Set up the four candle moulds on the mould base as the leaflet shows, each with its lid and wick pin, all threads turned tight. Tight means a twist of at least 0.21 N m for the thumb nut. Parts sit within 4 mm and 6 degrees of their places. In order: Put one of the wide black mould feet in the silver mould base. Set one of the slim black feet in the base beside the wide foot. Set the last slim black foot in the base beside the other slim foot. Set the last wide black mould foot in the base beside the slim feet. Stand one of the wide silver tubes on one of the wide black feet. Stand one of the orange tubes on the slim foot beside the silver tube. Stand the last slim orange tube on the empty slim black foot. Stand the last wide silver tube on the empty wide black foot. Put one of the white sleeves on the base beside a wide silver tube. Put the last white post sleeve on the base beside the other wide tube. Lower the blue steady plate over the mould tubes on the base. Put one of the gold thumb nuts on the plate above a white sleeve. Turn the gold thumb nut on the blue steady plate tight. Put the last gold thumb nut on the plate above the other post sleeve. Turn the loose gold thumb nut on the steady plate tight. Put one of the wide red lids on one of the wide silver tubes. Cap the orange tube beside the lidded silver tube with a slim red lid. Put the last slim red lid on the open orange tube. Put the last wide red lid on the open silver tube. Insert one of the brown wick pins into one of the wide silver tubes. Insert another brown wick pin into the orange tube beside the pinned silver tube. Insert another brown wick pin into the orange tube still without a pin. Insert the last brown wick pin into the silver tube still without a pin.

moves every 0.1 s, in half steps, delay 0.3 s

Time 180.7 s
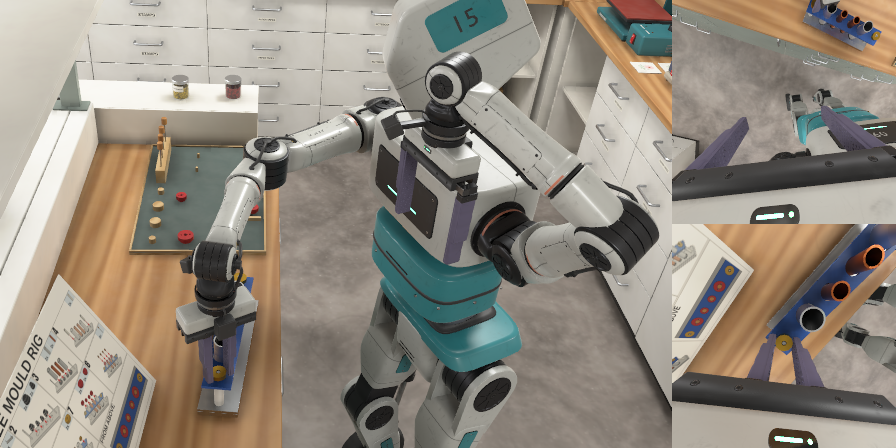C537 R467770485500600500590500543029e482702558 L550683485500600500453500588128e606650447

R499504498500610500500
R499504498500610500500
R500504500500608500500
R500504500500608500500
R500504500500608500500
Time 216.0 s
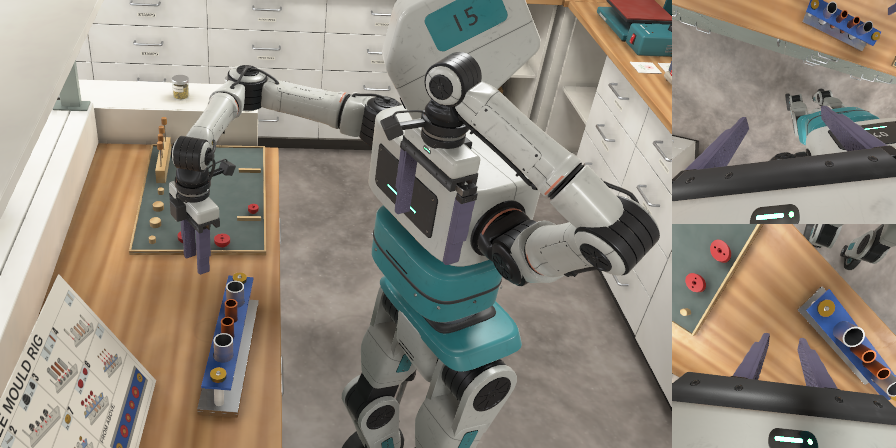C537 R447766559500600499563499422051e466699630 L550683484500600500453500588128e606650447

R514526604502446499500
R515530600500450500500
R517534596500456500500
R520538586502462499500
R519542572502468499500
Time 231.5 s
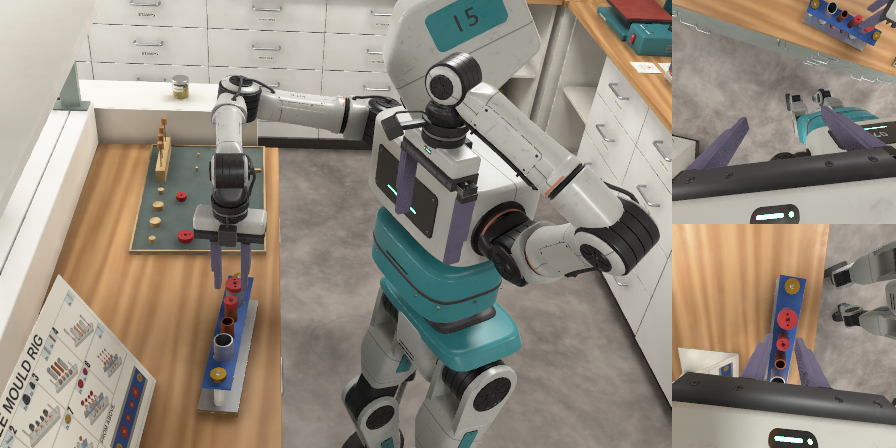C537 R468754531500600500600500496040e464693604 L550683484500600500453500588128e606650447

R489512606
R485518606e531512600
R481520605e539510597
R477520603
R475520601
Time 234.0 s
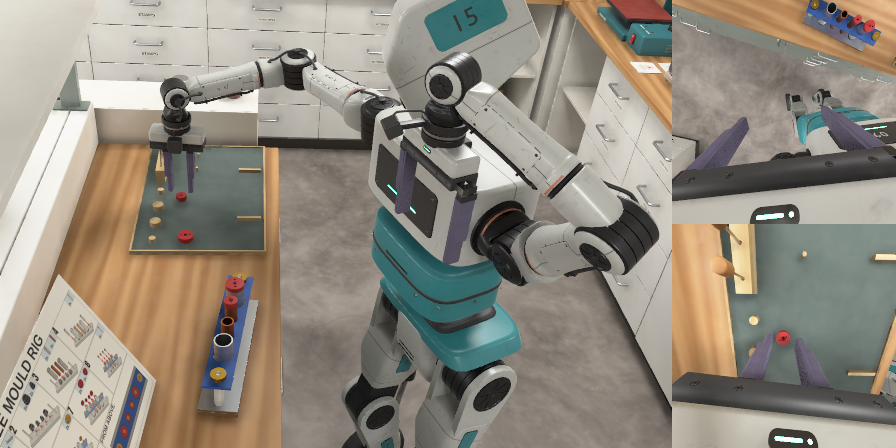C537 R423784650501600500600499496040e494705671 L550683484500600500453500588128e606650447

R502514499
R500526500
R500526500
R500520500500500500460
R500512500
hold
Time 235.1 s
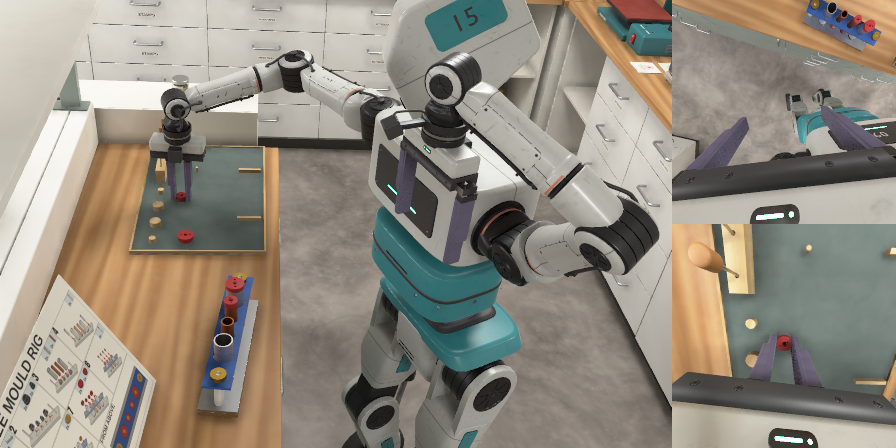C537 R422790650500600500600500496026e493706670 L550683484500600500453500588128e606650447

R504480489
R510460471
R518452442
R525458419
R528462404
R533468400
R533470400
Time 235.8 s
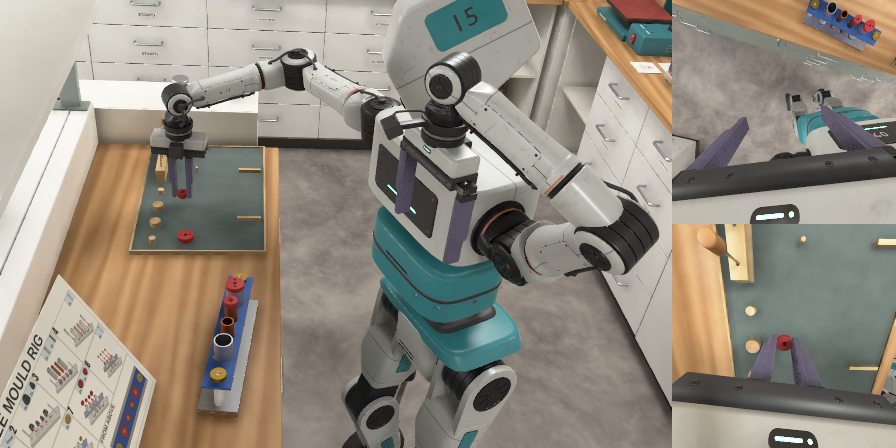C537 R425783643500600500600500496026e494705671 L550683485500600500453500588128e606650447

R532472398
R533474397
R533476397e464494467
R533476400e458490459
R532476398
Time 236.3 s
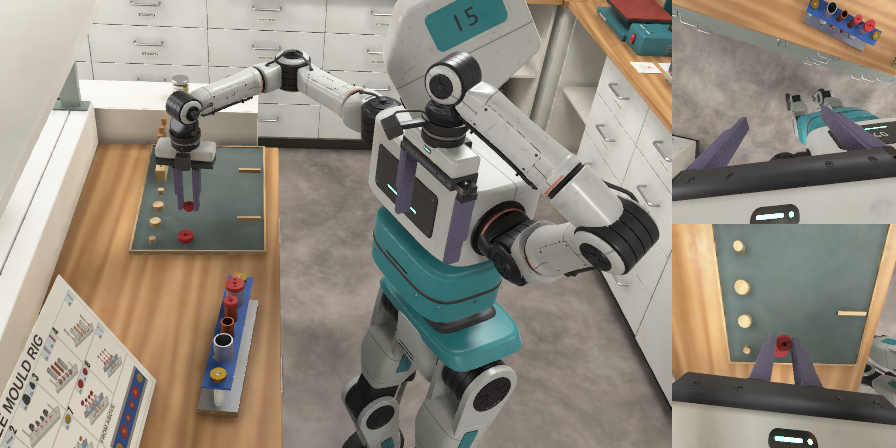C537 R434774616500600501600500496026e489705667 L550683485500600500453500588128e606650447

R532476398
R533474397
R533476397
R532476398
R532476398e464484422
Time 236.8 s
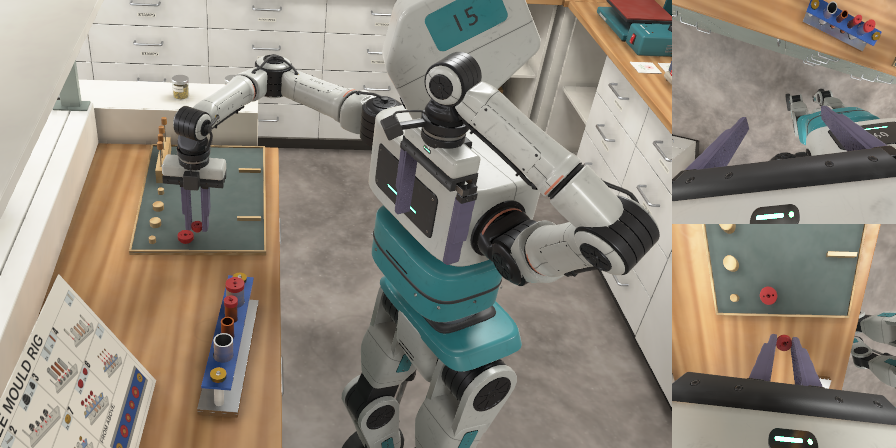C537 R443767588500600501600500496026e478703654 L550683484500600500453500588128e606650447

R533476400
R532474398
R532474398
R533478397
R533480397
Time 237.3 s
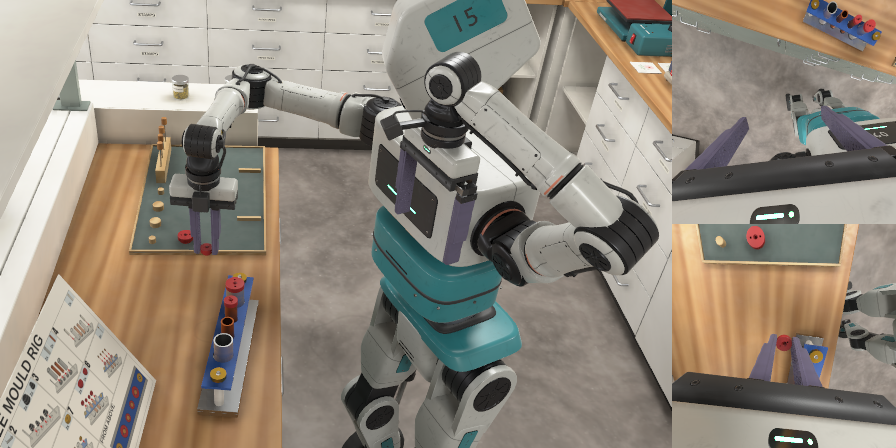C537 R453760557500600501600500496026e466700628 L550683484500600500453500588128e606650447

R533482397
R532488398
R530500405
R525510416
R518522442
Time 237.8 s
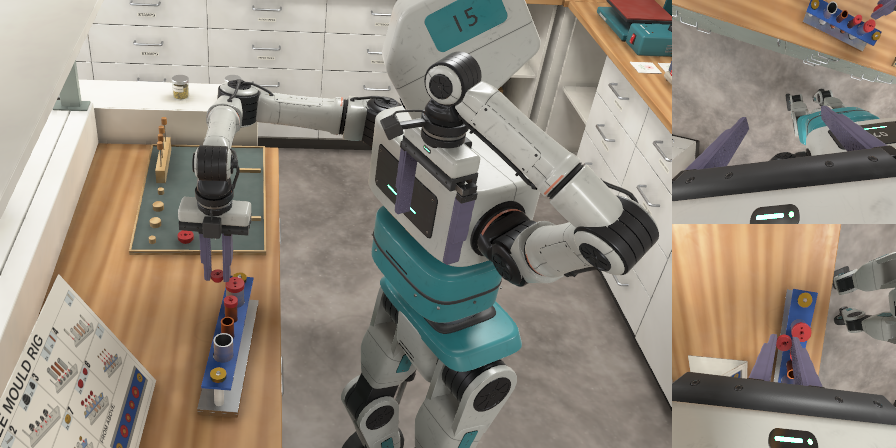C537 R462754532500600501600500496026e464697605 L550683484500600500453500588128e606650447

R511528469
R503520488
hold
hold
hold
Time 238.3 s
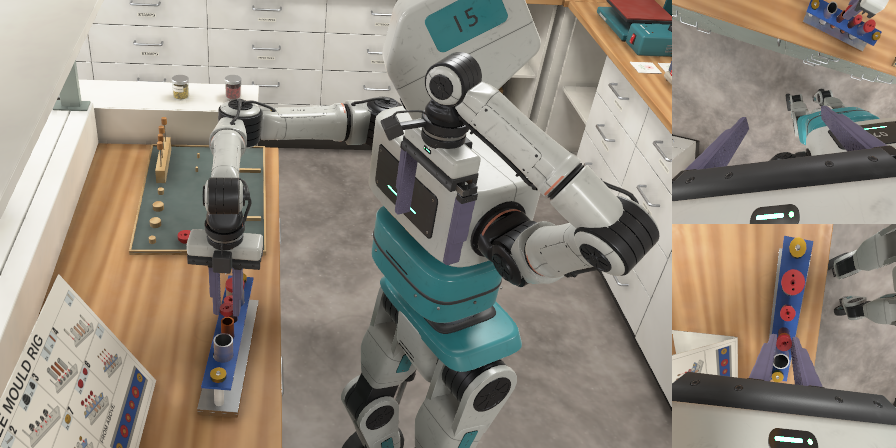C537 R468758513500600501600500496026e467698587 L550683484500600500453500588128e606650447

R500504500
R500510500
R500512500
R498510501
R498508501
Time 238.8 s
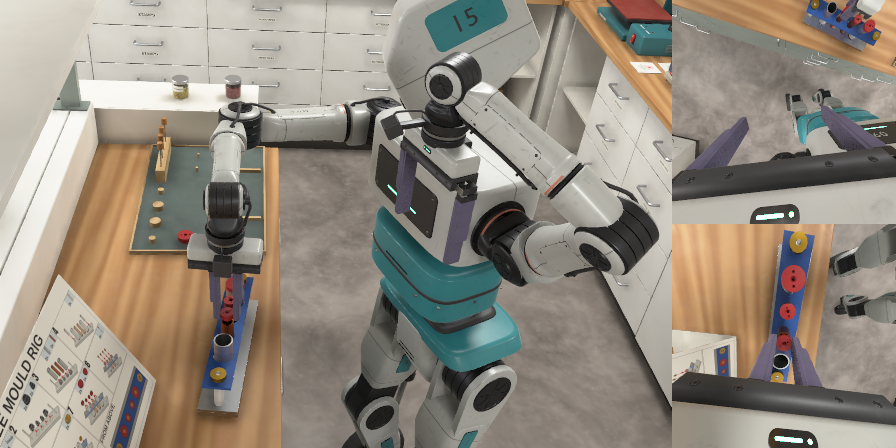C537 R468759512500600500600500496026e467699587 L550683484500600500453500588128e606650447

R500508500
R500510500
R500510500
hold
hold
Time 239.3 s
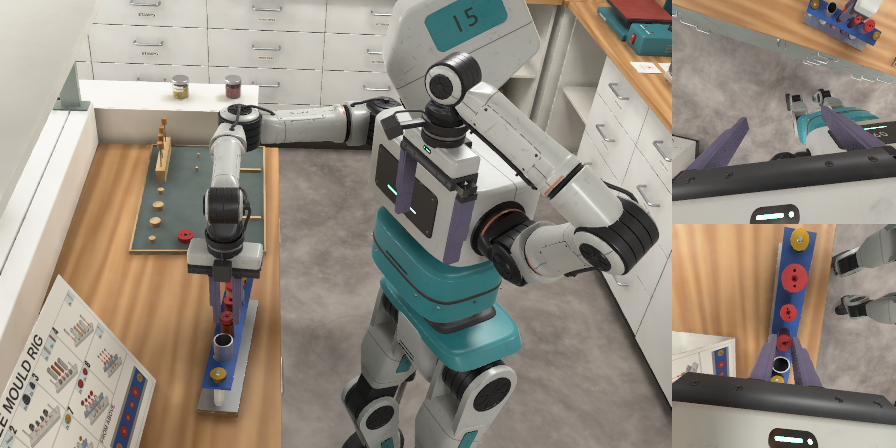C537 R468762512500600500600500496026e466700587 L550683484500600500453500588128e606650447

hold
R501506502500500500514
hold
hold
hold
hold
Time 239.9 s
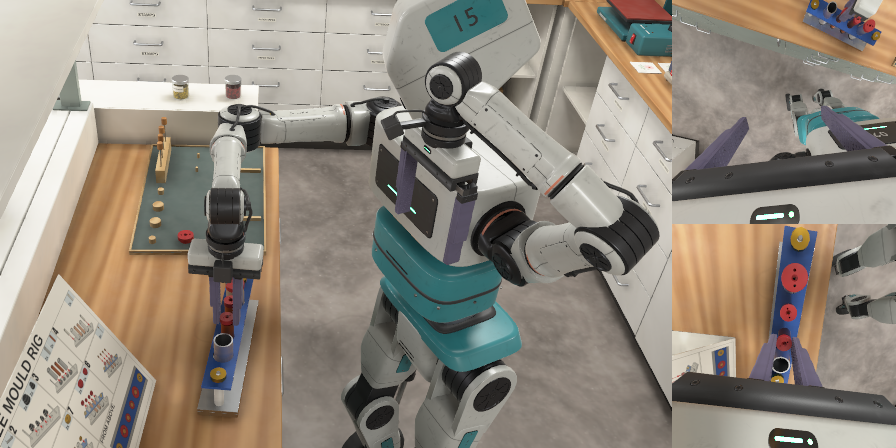C537 R468762512499600500600501496026e466700587 L550683485500600500453500588128e606650447

hold
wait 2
R500478503
R502458512
R503456536
R504468563
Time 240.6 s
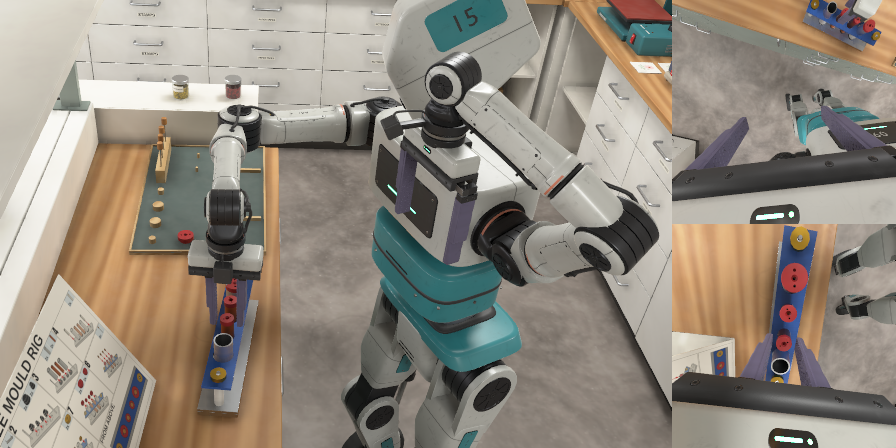C537 R468763512500600500600500496040e466700587 L550683484500600500453500588128e606650447

R501484586e487490584
R500498600e492494596
R495510603
R492516603502500499511
R485520601
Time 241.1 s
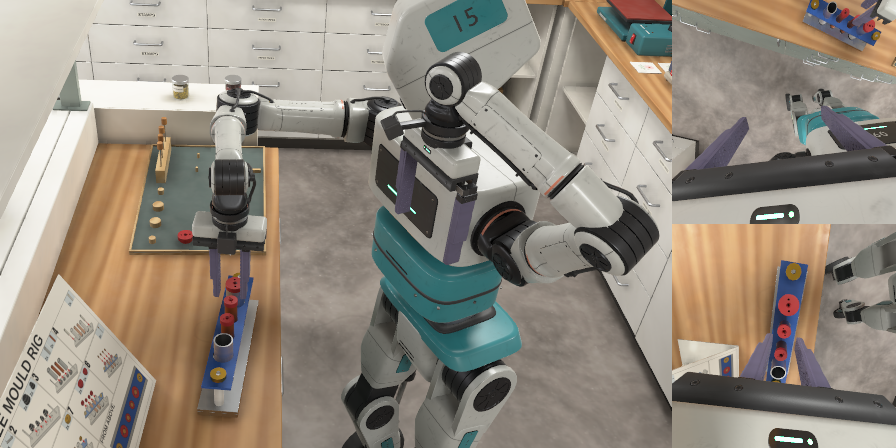C537 R468754525499600499600501496040e464696600 L550683484500600500453500588128e606650447

R480524600
R476524598
R472524596
R466526596
R462526594502500499500
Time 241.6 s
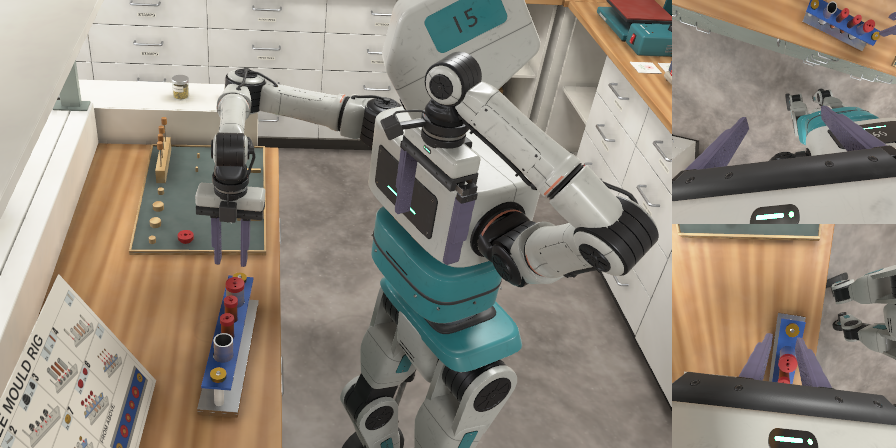C537 R465758553499600499600501496051e466699628 L550683484500600500453500588128e606650447

R457526590
R450526588e539502559
R447528585
R444530580
R441536577
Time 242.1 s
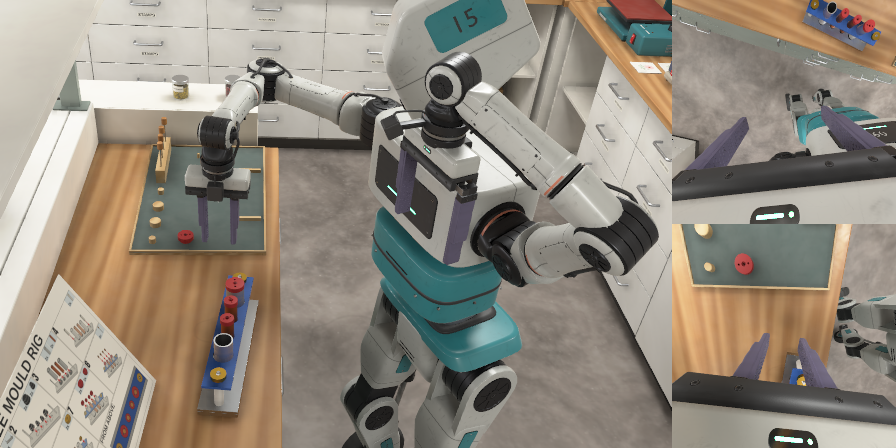C537 R455765579500600499600500496051e476704652 L550683485500600500453500588128e606650447

R440538573
R446542563
R453544550
R469542532
R484534515
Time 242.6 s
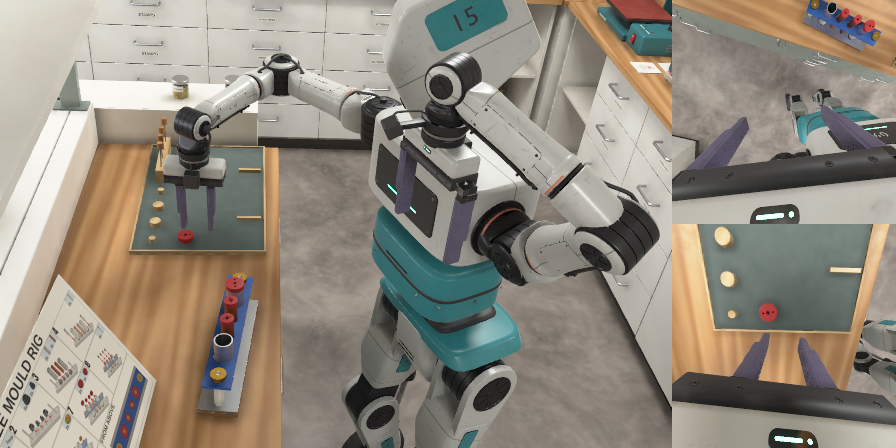C537 R439775601501600500600499496051e484705662 L550683484500600500453500588128e606650447

R494518505
R498506501
hold
hold
R500514500
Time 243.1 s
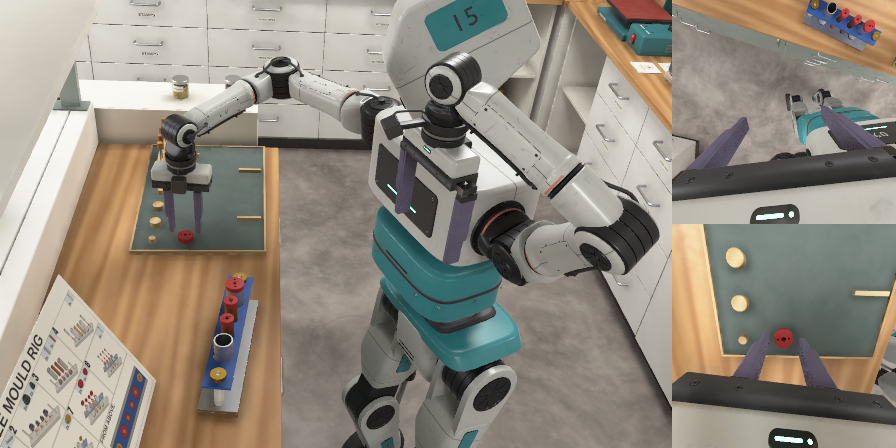C537 R432784609500600500600500496051e484707662 L550683484500600500453500588128e606650447

R499526498
R499526498
R500518500500500500460
R502510499500500500460
R500506500500500500460
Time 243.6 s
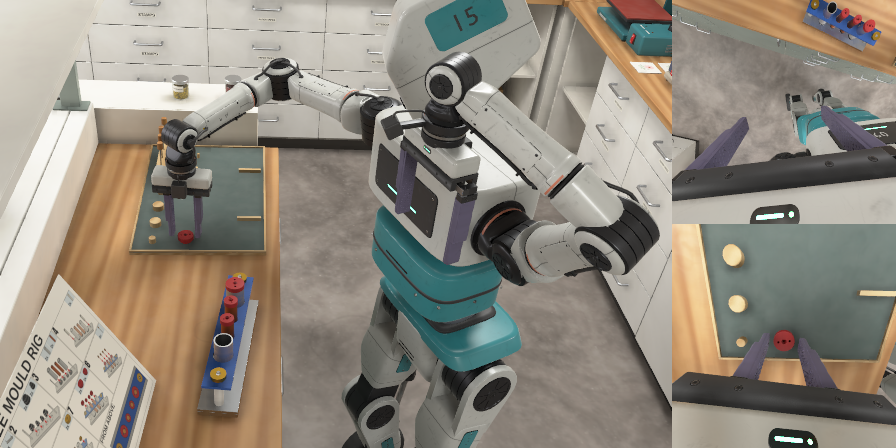C537 R432788609500600500600500496051e484708662 L550683484500600500453500588128e606650447

R500502500500500500460
R500502500500500500490
R500502500500500500490
R500502500500500500490
hold
hold
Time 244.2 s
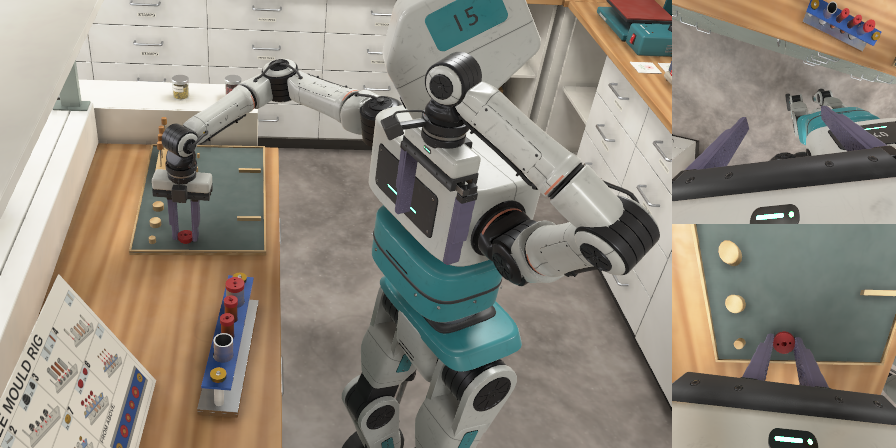C537 R432790609500600500600500496036e484708661 L550683484500600500453500588128e606650447

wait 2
R500476497
R504450489
R510430467
R519424444e481478482
R524432425
R527444412
R530458402
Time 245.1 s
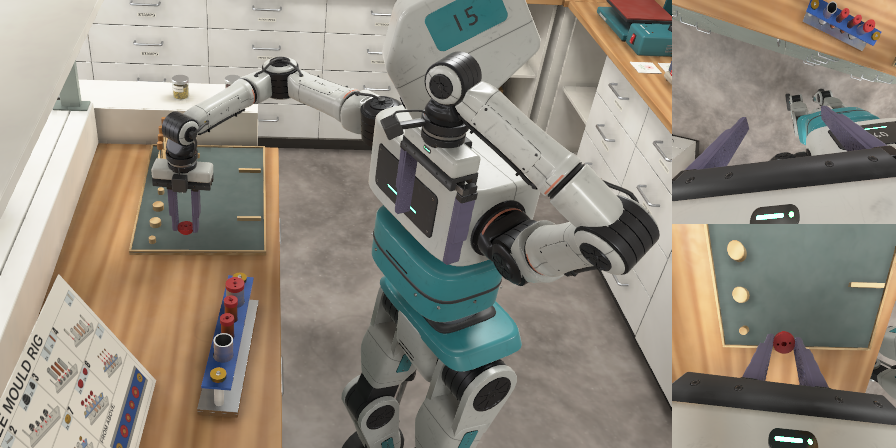C537 R433778604500600500600500496036e483707661 L550683485500600500453500588128e606650447

R531466401
R532470398
R533474397
R533478397
R532480398e470488417
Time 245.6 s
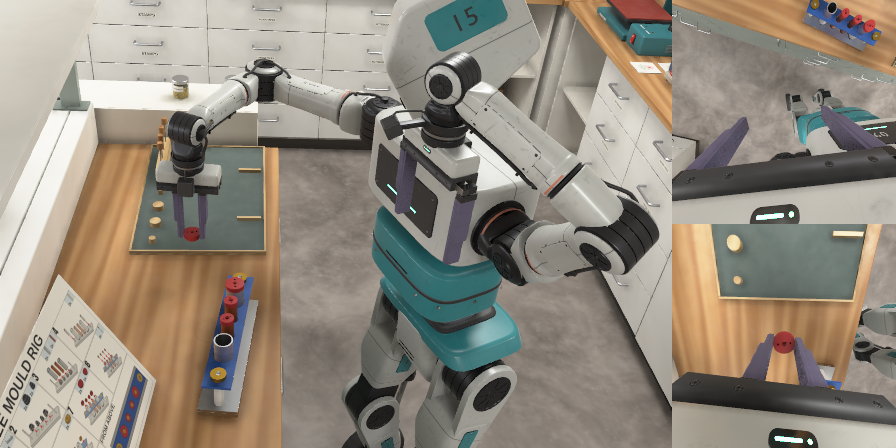C537 R442765579500600501600500496036e474703648 L550683484500600500453500588128e606650447

R533480397e475484413
R533478397e480484411
R531478397e486486409
R531480397e493488404
R533482397e500484403
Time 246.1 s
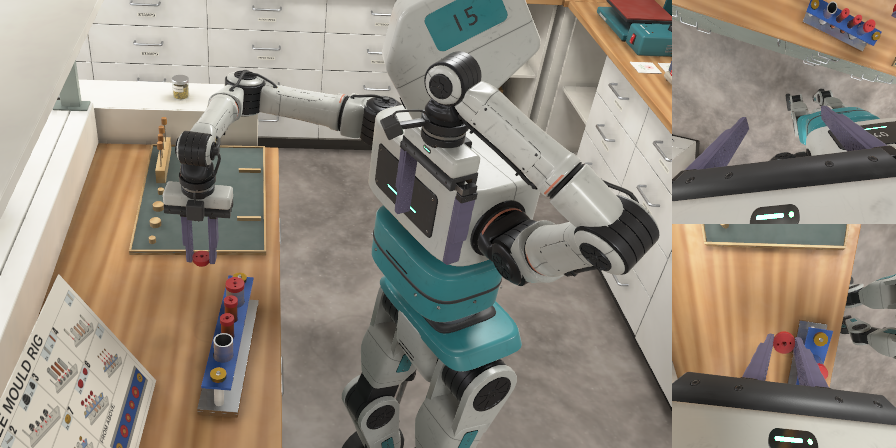C537 R451759550500600501600500496036e465700626 L550683484500600500453500588128e606650447

R533484397e507486403
R532486396
R533492397
R530502405
R525514416
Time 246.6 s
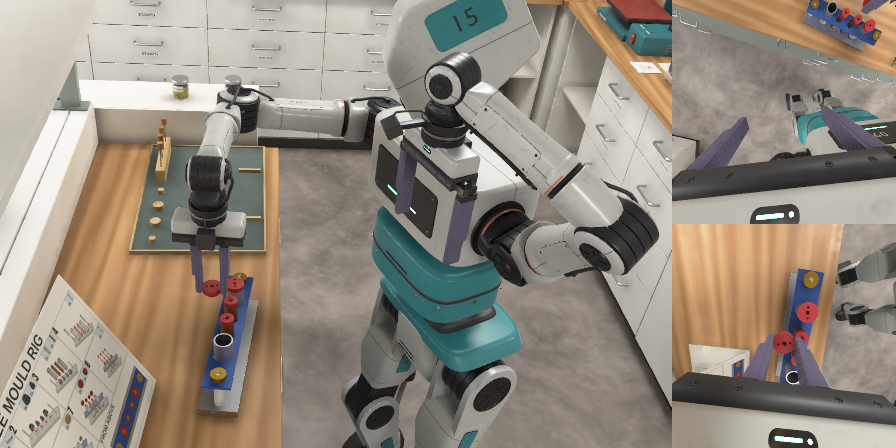C537 R460754522500600501600500496036e464696599 L550683484500600500453500588128e606650447

R517524444
R509528470
R504520489
hold
hold
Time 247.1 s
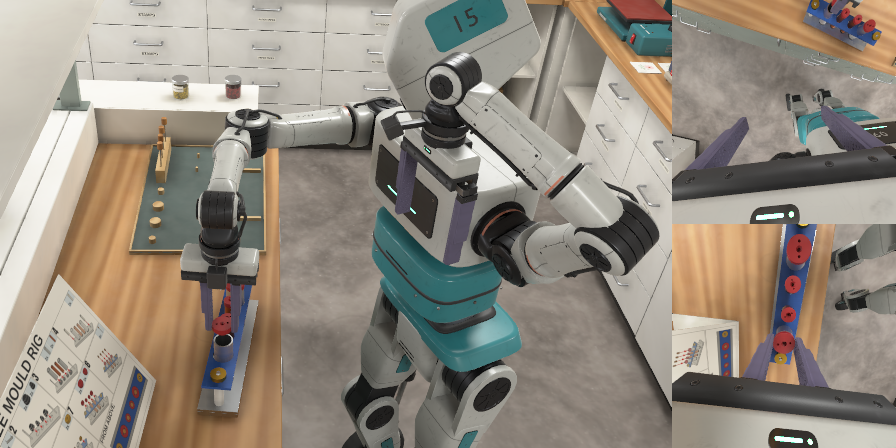C537 R467757501500600501600500496036e471696575 L550683484500600500453500588128e606650447

hold
R500506500
R500512500
R500512500
R500510500
R500508500
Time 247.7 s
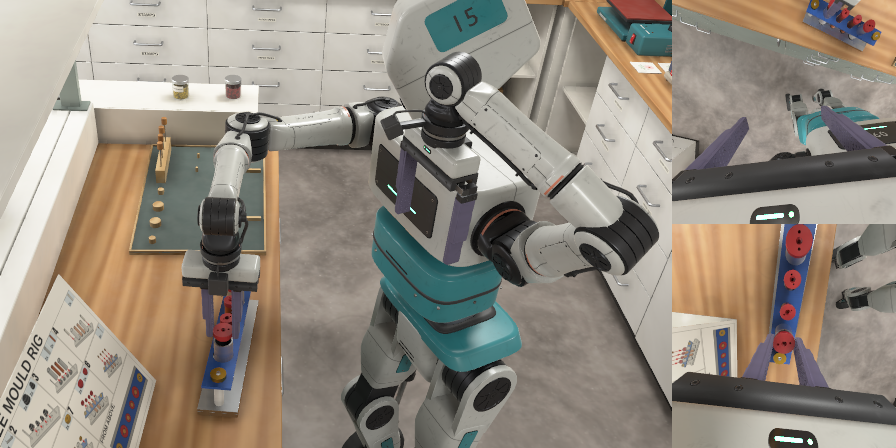C537 R468759500500600500600500496036e471698575 L550683484500600500453500588128e606650447

R500508500
R500508500
R500508500
R500506500
hold
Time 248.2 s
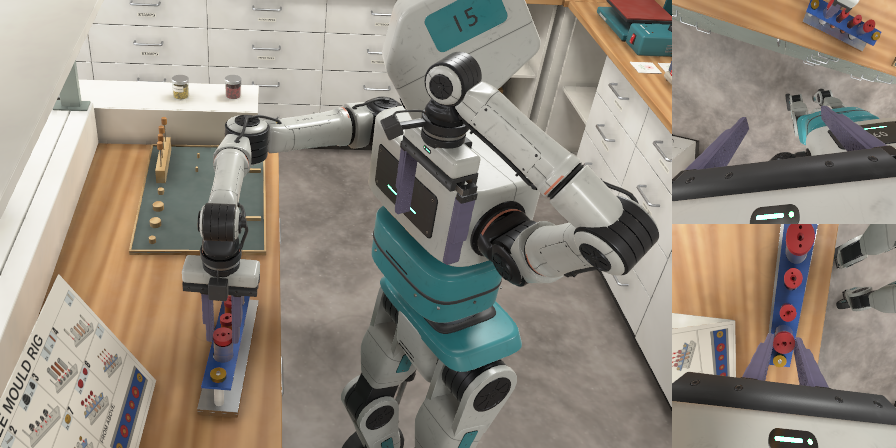C537 R468762500500600500600500496036e471699575 L550683484500600500453500588128e606650447

hold
R500502500500500500515
hold
hold
hold
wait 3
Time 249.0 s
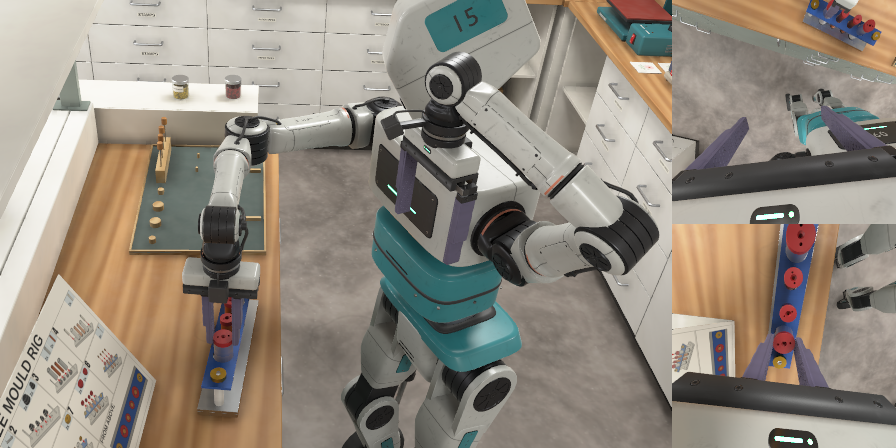C537 R468763500500600500600500496036e471700575 L550683484500600500453500588128e606650447

hold
R500474503
R496446508
R490432529
R481432553
R474444577502500499500
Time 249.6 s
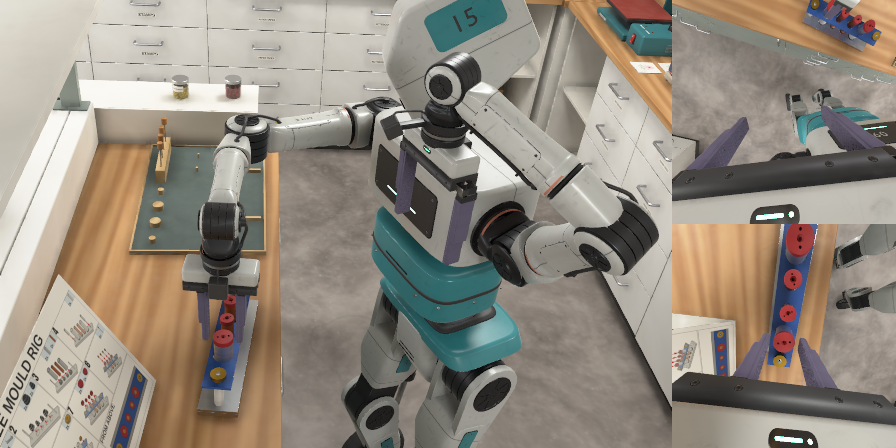C537 R468759500500600500600500496051e471699575 L550683484500600500453500588128e606650447

R468462592
R466480599503500500500
R465490601503500500500
R465496601504500499500
R465502601
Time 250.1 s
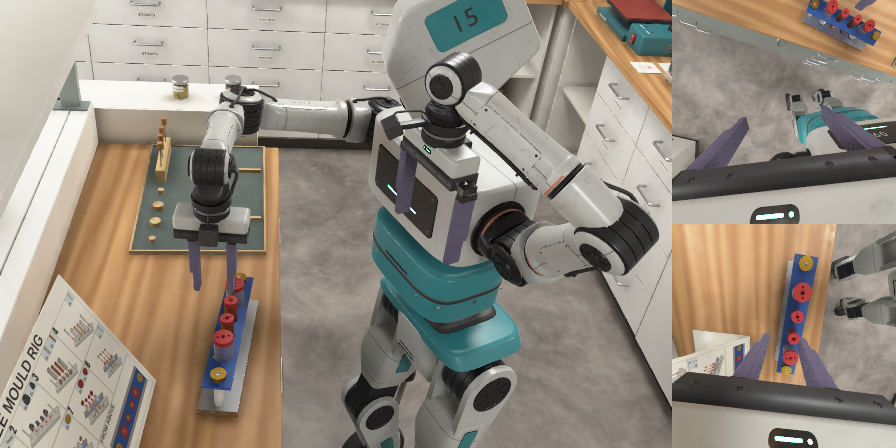C537 R461745519500600500600500496051e467692590 L550683484500600500453500588128e606650447

R465504601
R465504601504500499479
R465504601
R465506601
R465506601503500500500
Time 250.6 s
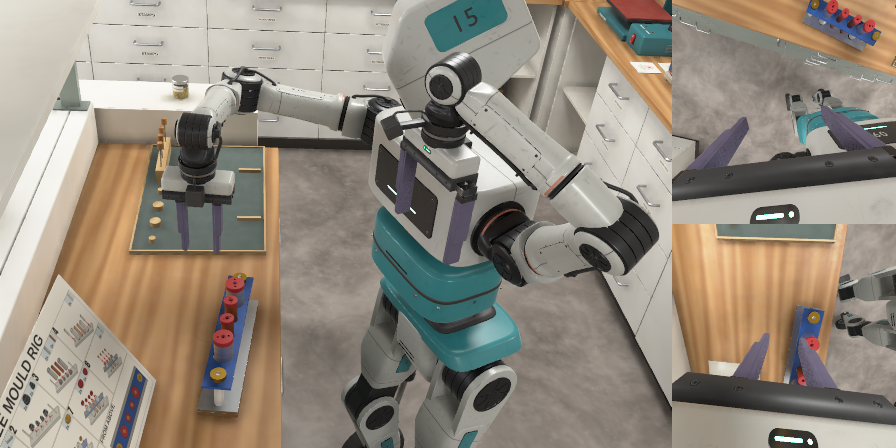C537 R451744547500600502600500496051e464693615 L550683484500600500453500588128e606650447

R465504601
R465504601504500499500
R465506601e530504563
R464506603e530502558
R464504603503500500500e532502554
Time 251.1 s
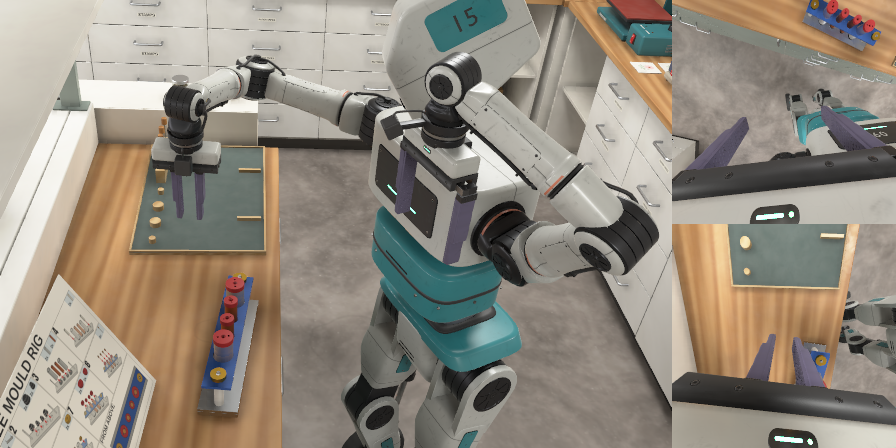C537 R441746575500600504600500496030e469696637 L550683484500600500453500588128e606650447

R465504601
R465504601503500500500
R465506601
R464506600503500500500
R464504600504500502500
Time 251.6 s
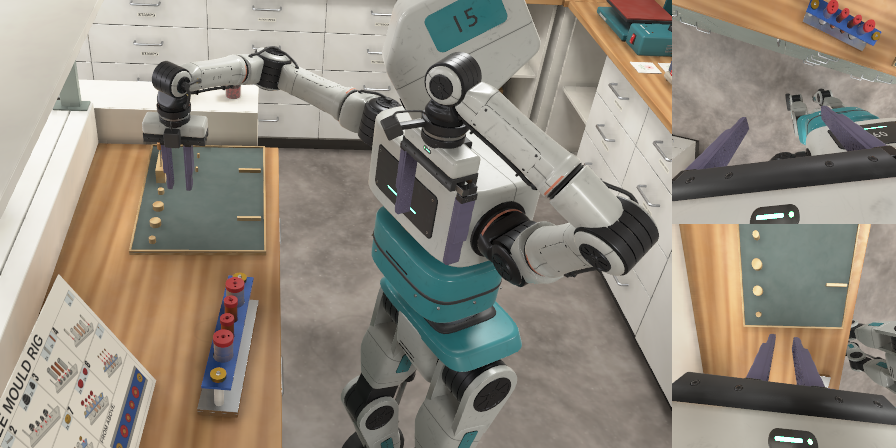C537 R431747603500600506600500496030e477697653 L550683484500600500453500588128e606650447

R465504601
R465504601503500500500
R464506603
R464508603503500500500
R464510600504500502500
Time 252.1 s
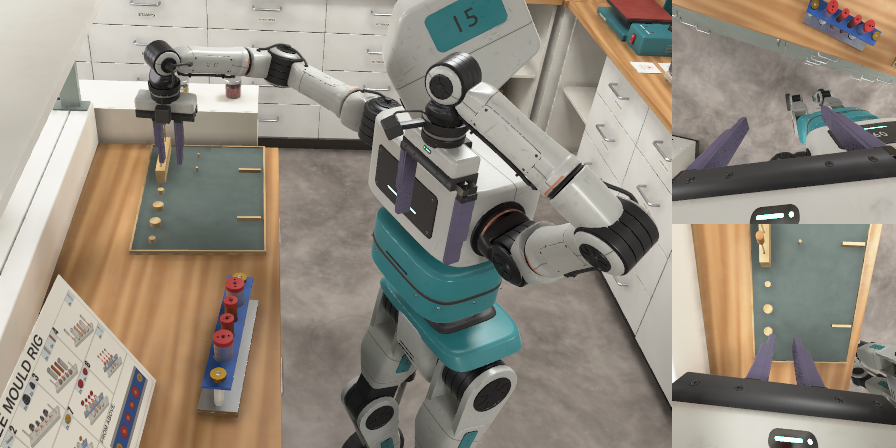C537 R421748631500600508600500496030e484699662 L550683484500600500453500588128e606650447

R466514599
R465518597503500500500
R467526587
R471534574504500502500
R481538551
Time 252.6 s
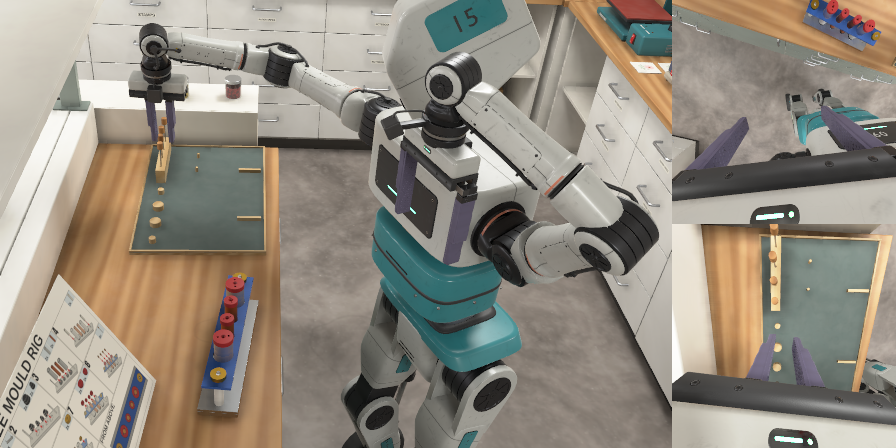C537 R412751659501600509600500496030e485700662 L550683484500600500453500588128e606650447

R488536527
R493520511
R496506501
hold
hold
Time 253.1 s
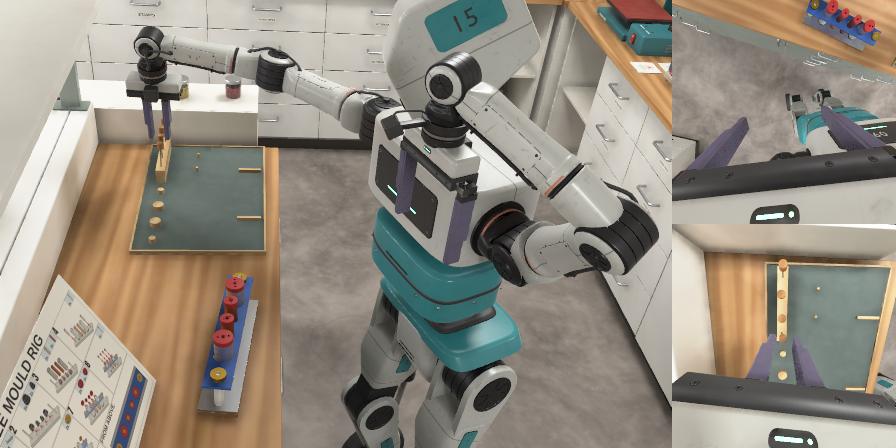C537 R406760674501599510600500496030e480701657 L550683484500600500453500588128e606650447

hold
hold
R500516500
R502532499
R500532500e502502499
R500522500500500500470
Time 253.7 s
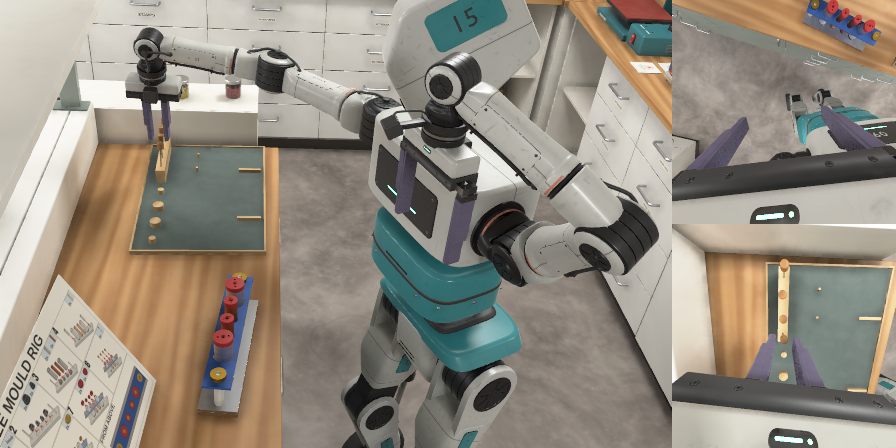C537 R406761674500599511600500496030e480701657 L550683484500600500453500588128e606650447

R500512500
R501508502
R500502500
hold
hold
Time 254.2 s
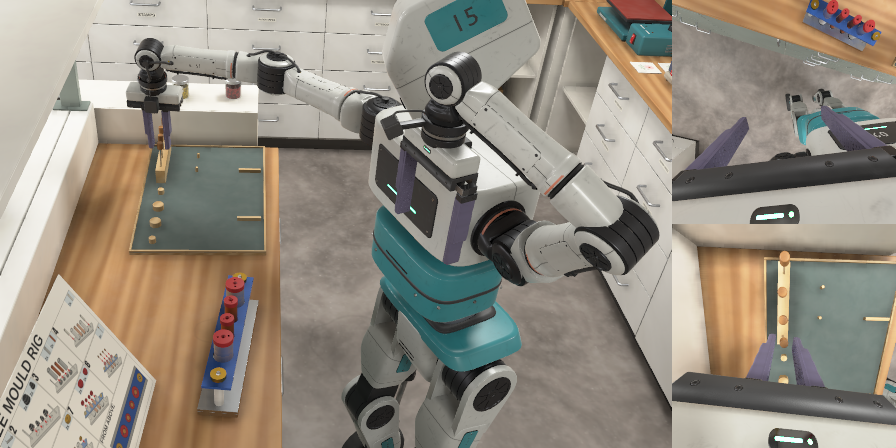C537 R406767674500599511600500496030e481703658 L550683484500600500453500588128e606650447

hold
hold
R500476500
R500448500
R500422500
R502406496
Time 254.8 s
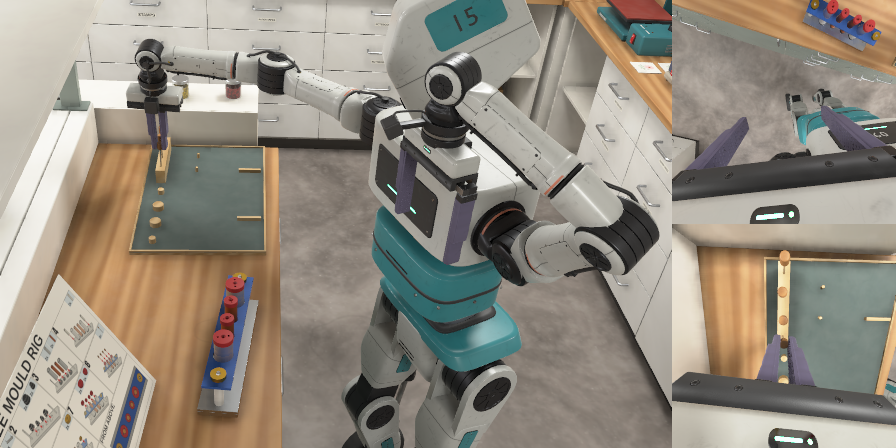C537 R406767674500599511600500496014e481703658 L550683484500600500453500588128e606650447

R509404480
R517412461
R527428440
R536444423500500497500
R541460414
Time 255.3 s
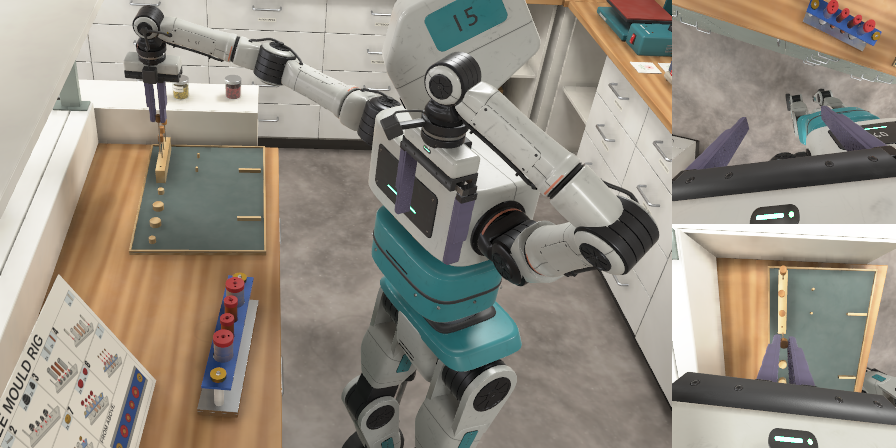C537 R407744671500599510600501496014e480696656 L550683484500600500453500588128e606650447

R542470408e516492513
R542478405e512482508
R544484404e508478504
R543488402e504480499
R544490401e495480491
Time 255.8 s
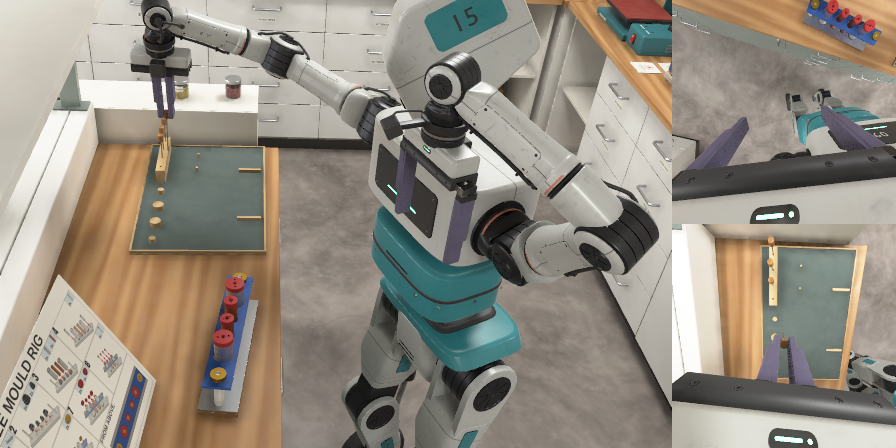C537 R418731649500599512600501496014e484693661 L550683484500600500453500588128e606650447

R544492401e492482486
R544492401e487482480
R543492402499500498500e486478476
R543490402e482470468
R544488401e487456464
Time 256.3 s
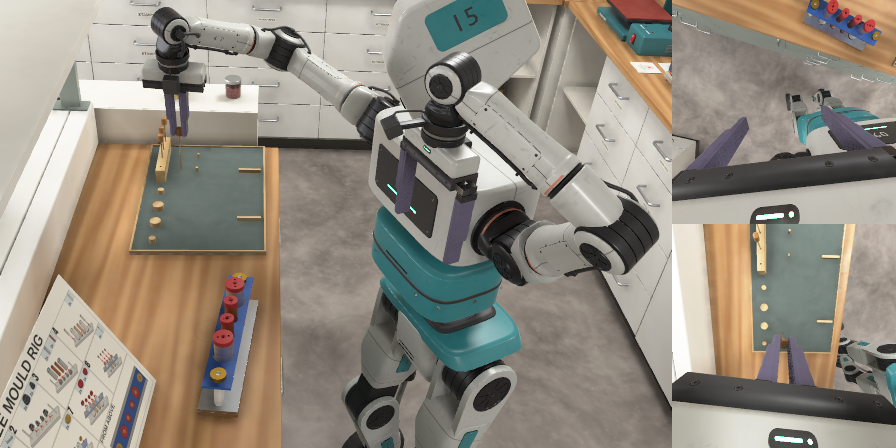C537 R430727623500599512600500496014e484688660 L550683484500600500453500588128e606650447

R544490401e489450460
R544490404499500498500e490450455
R542490405e485458448
R542490405e484466444
R544490404499500498500
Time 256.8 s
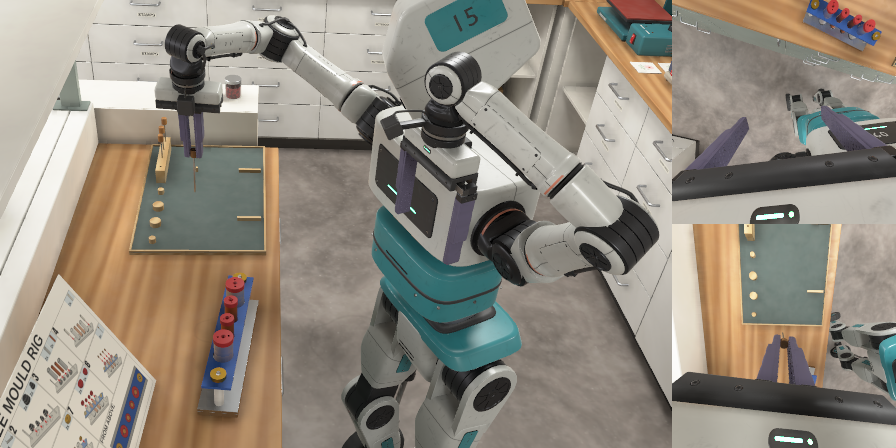C537 R442724596500599512600500496014e481678651 L550683484500600500453500588128e606650447

R544490404
R541492404
R541496404
R544500404e495474423
R544508407e498478423
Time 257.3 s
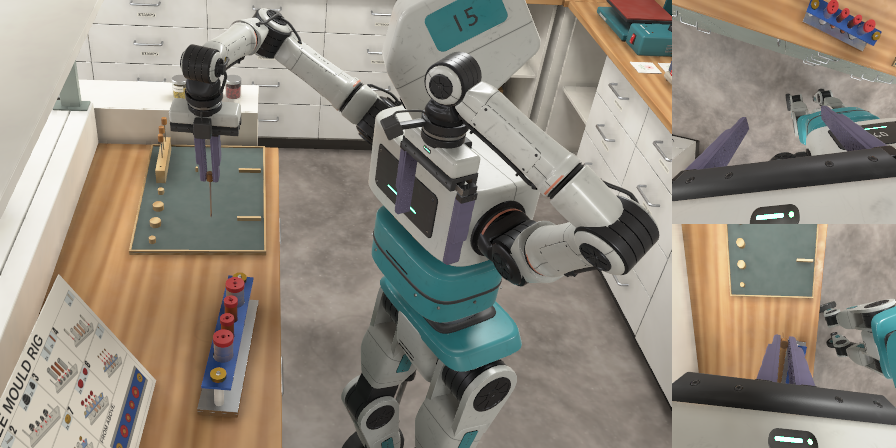C537 R454721570501599513600499496014e476668634 L550683484500600500453500588128e606650447

R540518409e498488423
R535536421
R527548440
R515548465
R506538485
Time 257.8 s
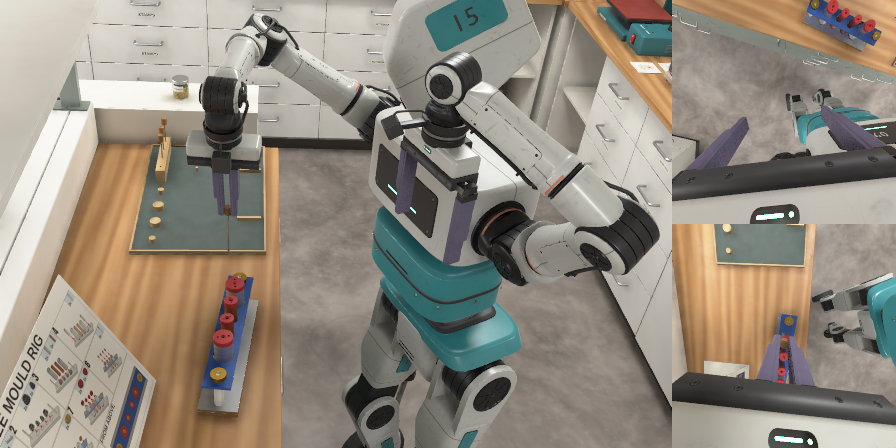C537 R466724544501599513600499496014e475662612 L550683484500600500453500588128e606650447

R502522496
hold
hold
hold
R500506500502500499500
